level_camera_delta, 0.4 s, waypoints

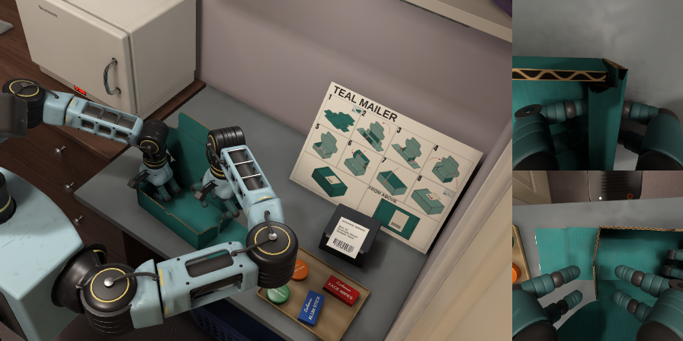R 0 1035 796, -4 100 -6, -81 0 59, 39, tips 19 -28 112, 19 28 112, -19 28 112, -19 -28 112. L -167 1148 925, 0 100 0, -79 0 62, 5, tips 19 11 107, 19 -10 105, -19 -10 105, -19 11 108. Base. Camera 1139, 7 74 67, 100 -9 0

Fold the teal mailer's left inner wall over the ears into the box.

R518524485517504513493t500503498i500497498m500498498r500503498 L496504502500500501495t500497498i500502499m500502499r500494496 B500500500
